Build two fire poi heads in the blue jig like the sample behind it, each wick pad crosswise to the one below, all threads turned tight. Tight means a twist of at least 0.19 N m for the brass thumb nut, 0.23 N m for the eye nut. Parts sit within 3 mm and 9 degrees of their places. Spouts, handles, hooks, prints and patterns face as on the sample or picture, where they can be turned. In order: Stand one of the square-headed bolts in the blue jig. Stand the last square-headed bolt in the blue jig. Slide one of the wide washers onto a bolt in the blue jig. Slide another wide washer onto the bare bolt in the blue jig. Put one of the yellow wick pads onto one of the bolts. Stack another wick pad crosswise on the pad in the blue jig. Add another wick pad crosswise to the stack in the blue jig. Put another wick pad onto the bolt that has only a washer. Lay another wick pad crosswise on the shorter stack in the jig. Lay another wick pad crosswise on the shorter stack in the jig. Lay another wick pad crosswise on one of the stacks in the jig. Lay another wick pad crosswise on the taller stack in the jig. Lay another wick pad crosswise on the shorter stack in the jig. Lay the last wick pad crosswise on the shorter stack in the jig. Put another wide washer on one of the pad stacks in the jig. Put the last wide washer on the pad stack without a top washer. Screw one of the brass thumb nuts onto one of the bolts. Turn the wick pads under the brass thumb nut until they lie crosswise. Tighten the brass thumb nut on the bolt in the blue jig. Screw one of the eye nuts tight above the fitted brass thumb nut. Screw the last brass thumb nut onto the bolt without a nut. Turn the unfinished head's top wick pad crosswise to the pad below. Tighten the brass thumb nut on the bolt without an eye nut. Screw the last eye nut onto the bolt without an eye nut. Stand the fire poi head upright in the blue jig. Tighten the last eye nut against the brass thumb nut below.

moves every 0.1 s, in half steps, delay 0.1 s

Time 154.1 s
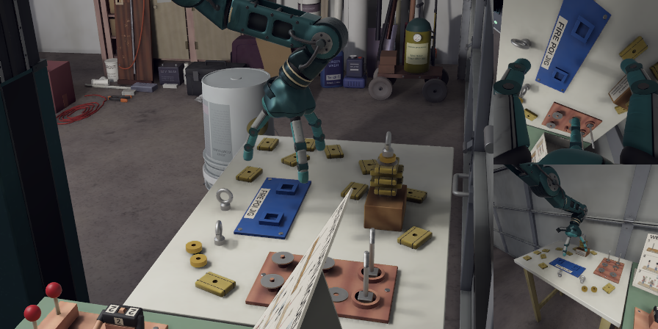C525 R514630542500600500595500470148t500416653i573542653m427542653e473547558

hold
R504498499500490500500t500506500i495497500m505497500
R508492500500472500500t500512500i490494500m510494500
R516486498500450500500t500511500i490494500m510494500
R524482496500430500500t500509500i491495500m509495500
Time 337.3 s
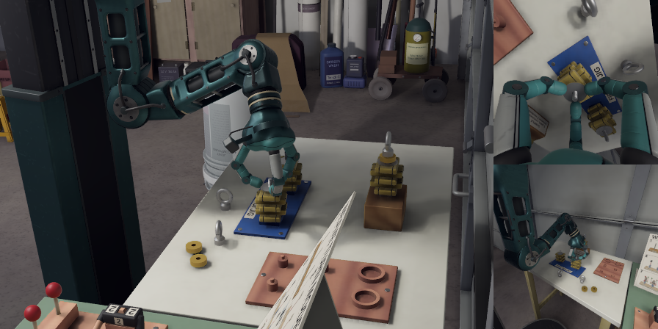C525 R503642533500600500478500598030t500476636i520512636m481511636e438605563

Ri500498500m500498500
Ri500498500m500498500
Ri500498500m500498500
Ri500498499m500498499
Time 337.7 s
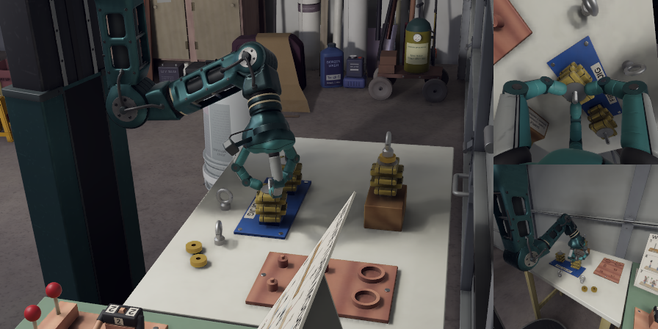C525 R503643533500600500478500598030t500476636i520512636m481511636e438605563

Ri500499500m500499500
Rt500501500
Rt500499500i501501500m499501500
Rt500498500i502501500m498501500
Rt500497500i503502500m497502500
Rt500496500i503502500m497502500
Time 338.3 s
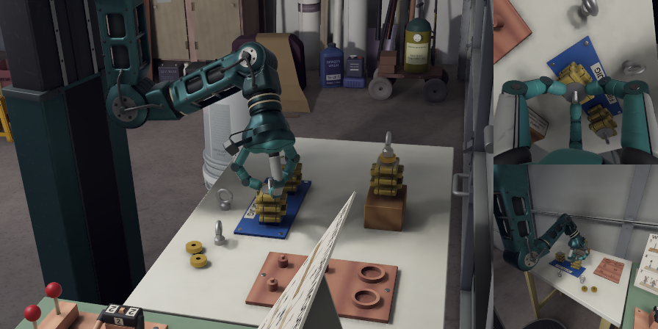C525 R503643533500600500478500598032t500475636i521512636m480512636e438605563

Rt500493501i506503500m493504500
Rt500493501m493504500
Rt500494501i503502501m493504501
Rt500496501
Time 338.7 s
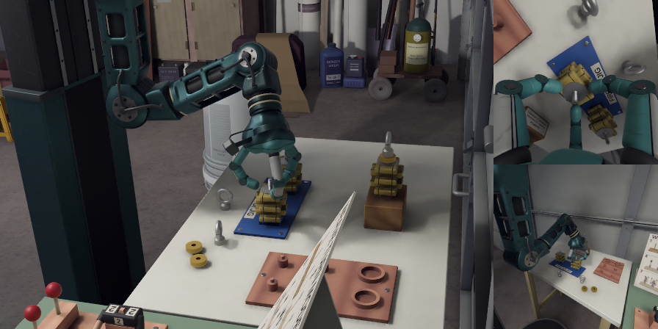C525 R503643533500600500478500598046t500468636i526515636m473515636e438605563

Rt500499501i499500500m500500501
Rt500503500i496498498m504497499
Rt500504500m505497499
hold
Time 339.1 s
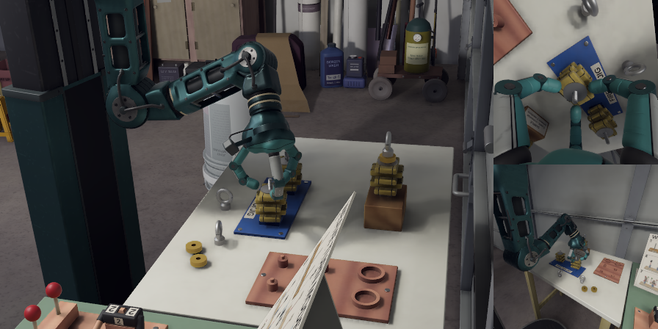C525 R503643533500600500478500598044t500468636i525514635m473515636e438605563

Rt500500501i503502501m499501501
R500492500i503502502
R501478502
R503468501t500499500
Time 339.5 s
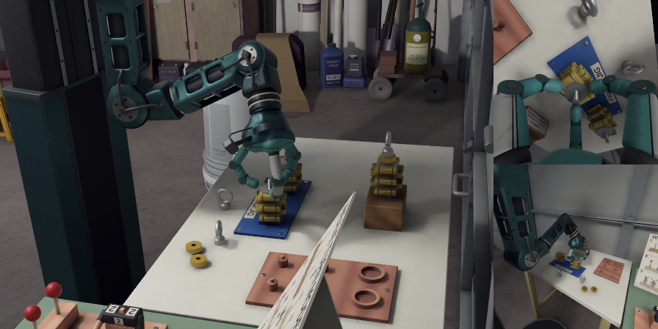C525 R503642533500600500478500598044t500469637i526515636m474515636e438605563

R502464499
R500472500
hold
hold
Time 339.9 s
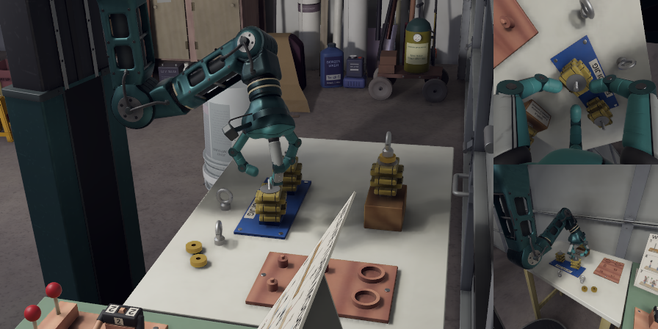C525 R504636533500600500478500598045t500469637i527515637m473515636e441606563

hold
Rt500498502i502501502m498501502
Rt500489509i512507510m488507510
Rt500469517i528516517m472516517
Rt500455514i537522514m463522514
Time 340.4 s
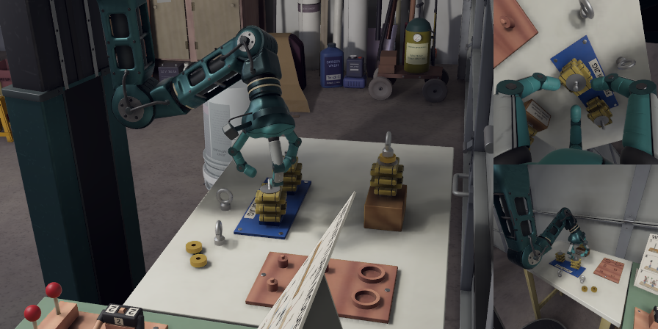C525 R504636533500600500478500598061t500462643i534519644m467519643e441606563

Rt500465506i533519505m467519506
hold
Rt500490498i509505498m491505498
Rt500495499
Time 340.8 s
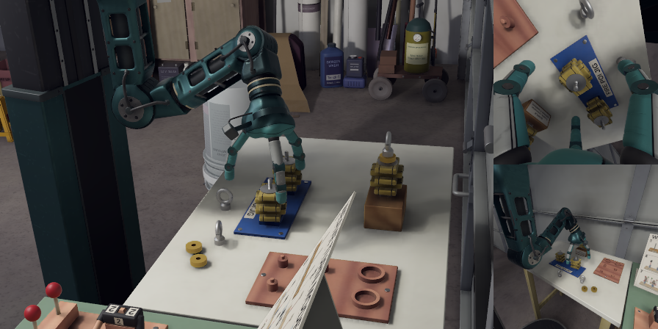C525 R504636533500600500478500598145t500421654i570541653m429541653e441606563

Rt500495499
hold
R497500486498502501500t500510500i495497500m505497500
R489500461498508501500t500513500i490494500m510494500
